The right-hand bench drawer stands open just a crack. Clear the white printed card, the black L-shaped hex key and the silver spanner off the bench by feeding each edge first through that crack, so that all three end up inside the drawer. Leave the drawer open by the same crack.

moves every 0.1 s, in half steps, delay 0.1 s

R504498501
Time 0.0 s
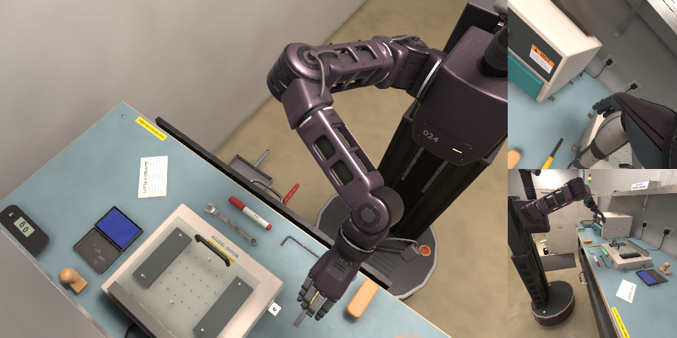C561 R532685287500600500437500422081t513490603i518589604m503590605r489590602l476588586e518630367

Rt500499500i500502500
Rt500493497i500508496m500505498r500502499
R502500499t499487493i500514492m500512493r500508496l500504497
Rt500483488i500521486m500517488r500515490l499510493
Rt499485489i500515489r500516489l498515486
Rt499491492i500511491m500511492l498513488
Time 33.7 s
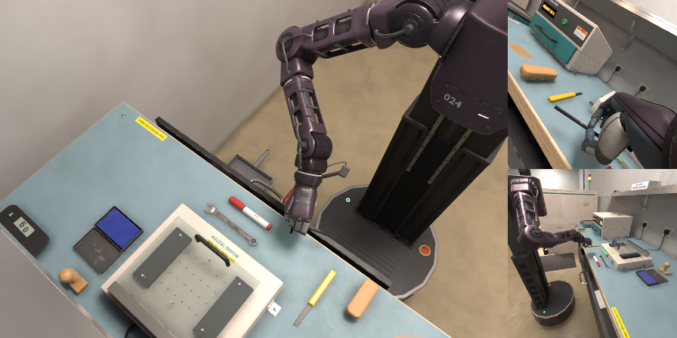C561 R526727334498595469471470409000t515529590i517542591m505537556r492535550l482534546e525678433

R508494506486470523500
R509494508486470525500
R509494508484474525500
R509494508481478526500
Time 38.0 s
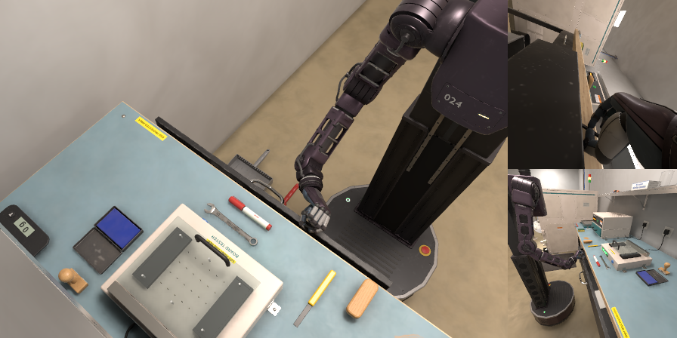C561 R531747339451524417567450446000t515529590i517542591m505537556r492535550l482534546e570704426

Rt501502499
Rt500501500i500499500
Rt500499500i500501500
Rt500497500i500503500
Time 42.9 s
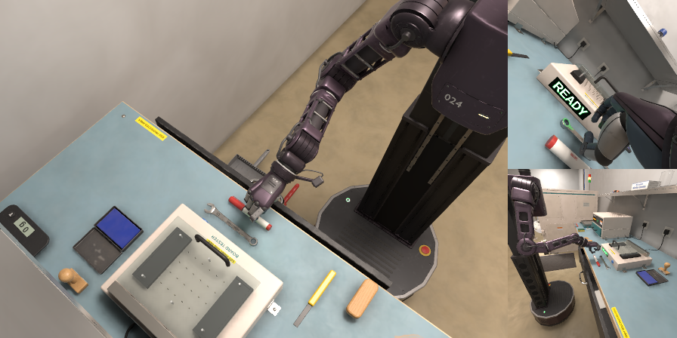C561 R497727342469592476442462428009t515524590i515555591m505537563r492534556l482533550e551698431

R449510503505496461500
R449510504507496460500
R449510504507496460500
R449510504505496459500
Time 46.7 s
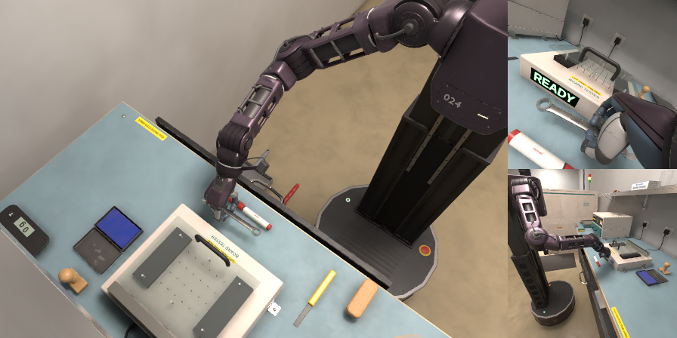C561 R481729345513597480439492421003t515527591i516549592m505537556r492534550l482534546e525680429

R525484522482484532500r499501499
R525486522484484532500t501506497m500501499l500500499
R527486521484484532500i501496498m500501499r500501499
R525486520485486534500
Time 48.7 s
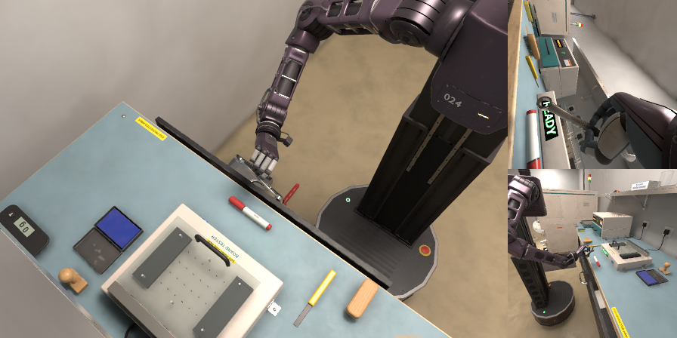C561 R498717363450540423536428440003t515527591i516548592m505538555r492536549l482534544e538674454

R508502506484484532500t500504498i500497499
R505500503488488524500i500498499m500499501r500500501l500500501
R502500501494494514500m500499502r500499501
R502500499
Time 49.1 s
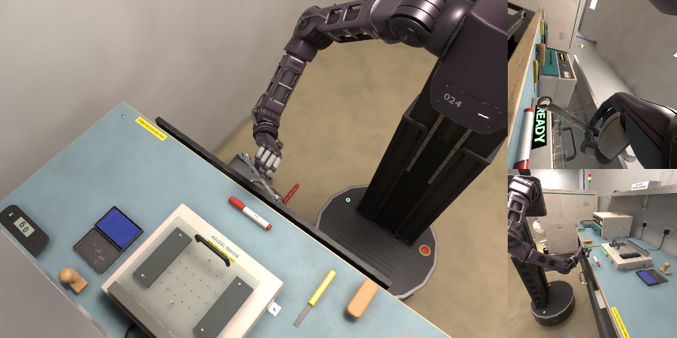C561 R499717364453520414557433453003t515527591i515548592m505537555r492536549l482534545e538678449

R501500498500500500500r500499501
hold
R501500498
R502508499e498506501
R502522499e498520501
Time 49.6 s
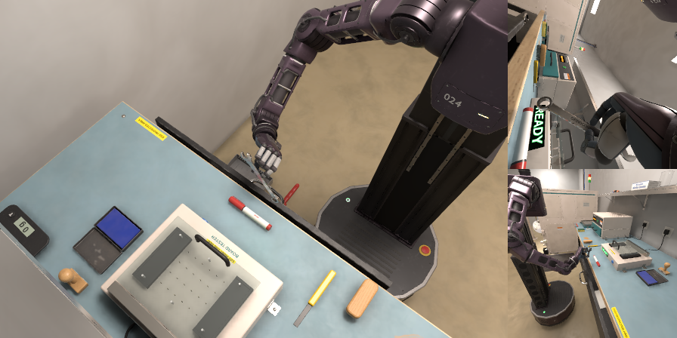C561 R499717364453519414558433453003t515527591i515548592m505537556r492534550l482534545e538678449

R500536500e498536501
R499548498e501548498
R501556498e502554493
R501550498e501550496
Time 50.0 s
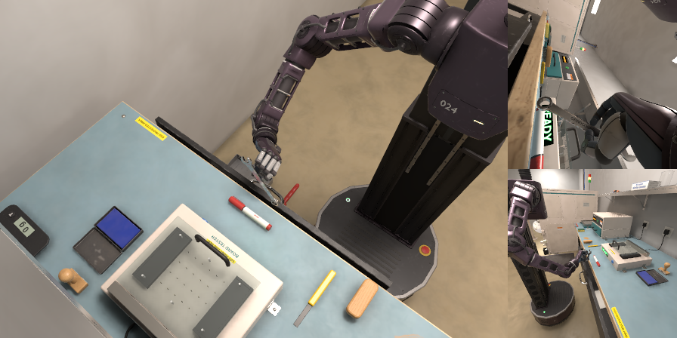C561 R499724364453519414558433453003t515527591i515548592m505537556r492534550l482534545e538685449

R501546498e499546498
R501544498e500544500
R502544499e500544500
R502542499t501505497e500542500
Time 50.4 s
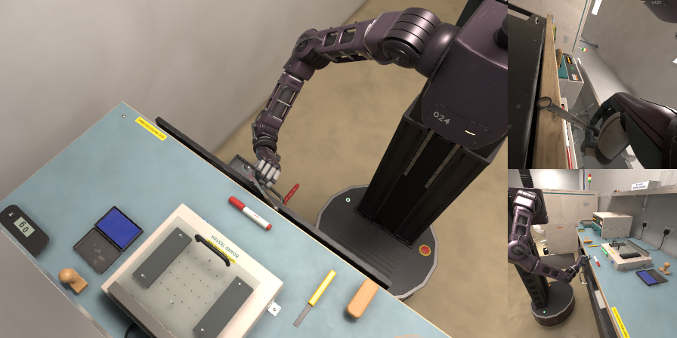C561 R499734364453519414558433453003t515527591i515548592m505537556r492534550l482534545e538695448

R501540498e500542500
R501538498t501506497i501497499m500500499r500501499e498542501
R501532498i501496498l500500499e498536507
R500518500m500501498r499501498e496522507
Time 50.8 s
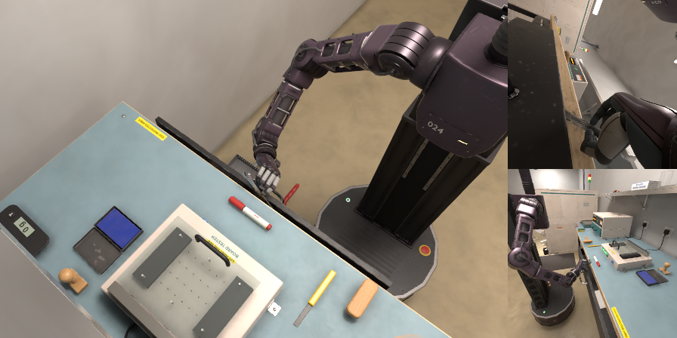C561 R500744364453519414558433453003t515528591i516549592m505537556r492535550l482534545e538705448

hold
hold
hold
hold
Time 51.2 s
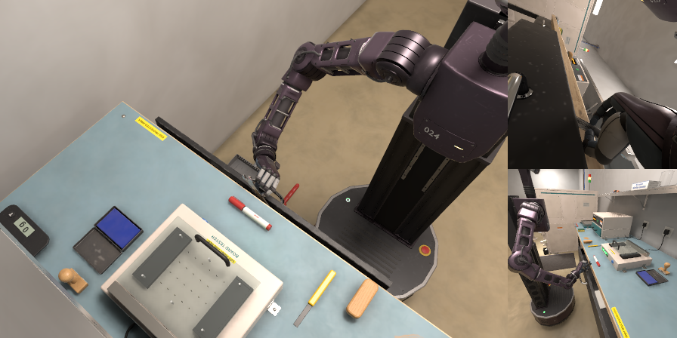C561 R499745364453519414558433453003t515528591i516549592m505538554r491535549l482534544e538706449

hold
Rt500504498i500497499
Rt500501500i500499500
Rt500498500i500502500
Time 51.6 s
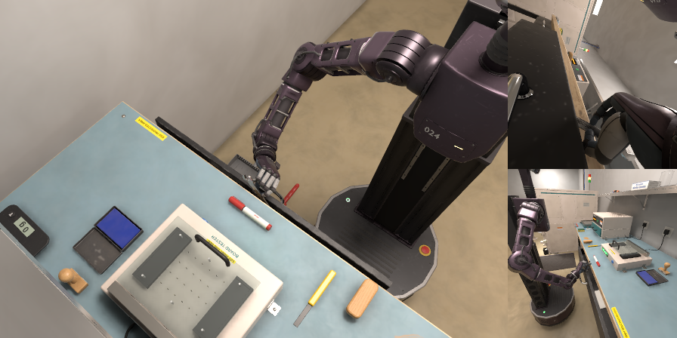C561 R499745364453519414558433453003t515527591i515549592m505538554r491535548l481534544e538706449

Rt500496500i500504500
Rt499493500i499508500m500500501r500500501l500500501
Rt499489501i499511500m500499504r500498502l500499503
Rt499490500i499510499m500499506r501498503
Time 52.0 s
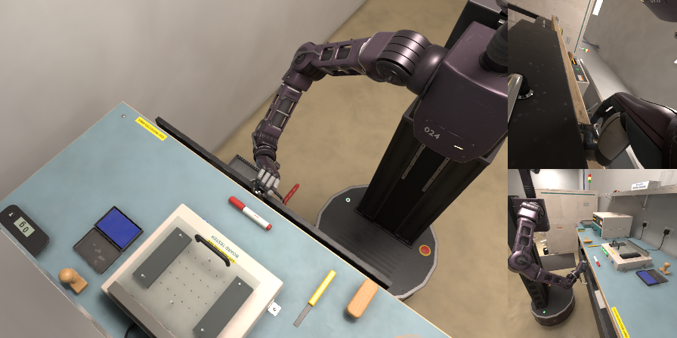C561 R499745364453519414558433453010t515523591i515553592m505538554r491535549l481534544e538706449

Rt499496499i499506499m500499506r501498503l500500502
Rt500501499i499501500r500499503l501500502
Rm500500502
Ri500499500r500501503l501499503
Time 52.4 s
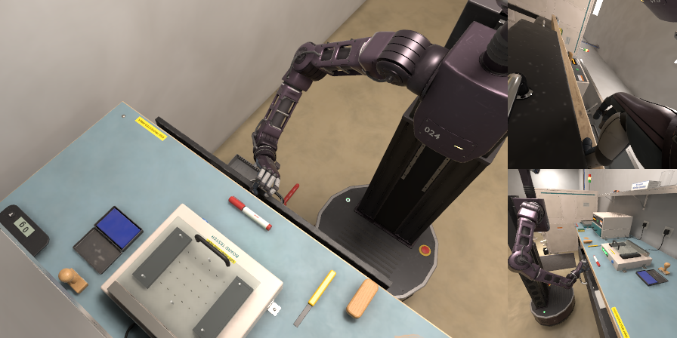C561 R499745364453519414558433453020t513517590i514562592m505536561r492533553l482533548e538706449

Rt500501500l500500501
Rl500500501
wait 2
R510486507
R520470519
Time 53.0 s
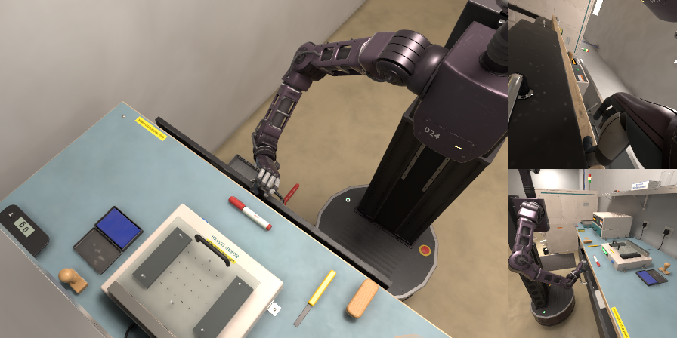C561 R499745364453519414558433453018t514518590i514561591m505536562r492534555l482533550e538706449

R524454526
R522442525
R519428524
R519418522
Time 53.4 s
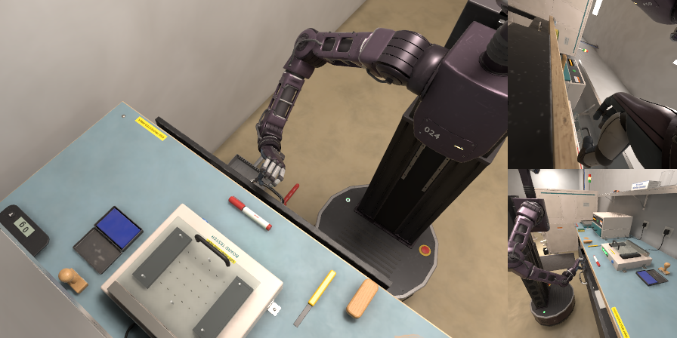C561 R504735370453520414558433453018t514518590i514561591m505536562r492534555l482533550e538695459

R520412519
R519416515
R514444511e516464525
R505476503
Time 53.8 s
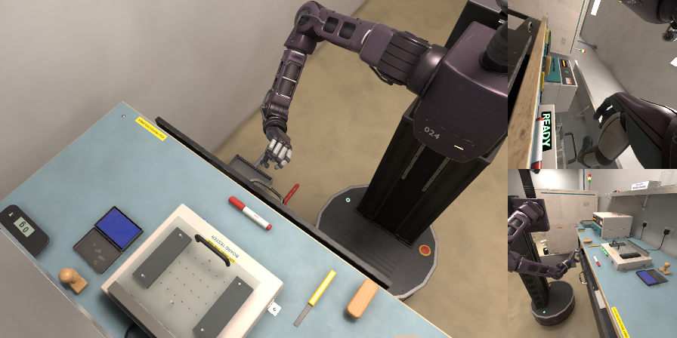C561 R507721373453520414558433453018t514518590i514561591m505536562r492534555l482533550e539683465

hold
hold
hold
hold
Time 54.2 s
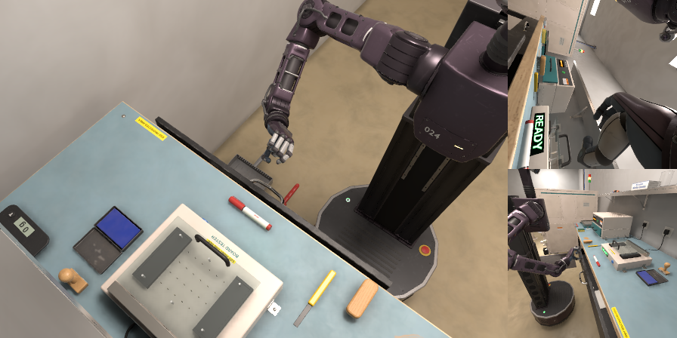C561 R507718374453519414558433453018t514518590i514561591m505536562r492534555l482533550e540682467

hold
hold
hold
hold
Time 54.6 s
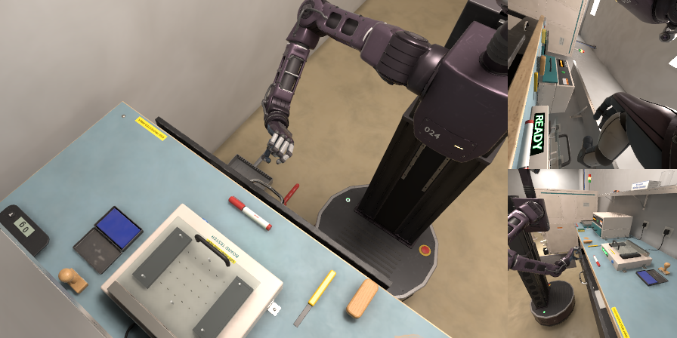C561 R507718374453519414558433453018t514518590i514561591m505536562r492534555l482533550e540682467

hold
hold
hold
hold
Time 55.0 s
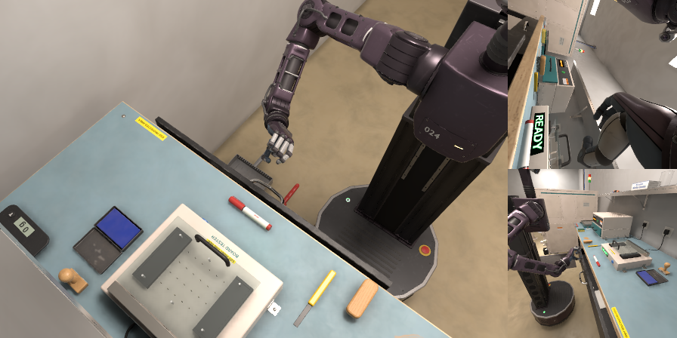C561 R507718374453519414558433453018t514518590i514561591m505536562r492534555l482533550e540682467

done
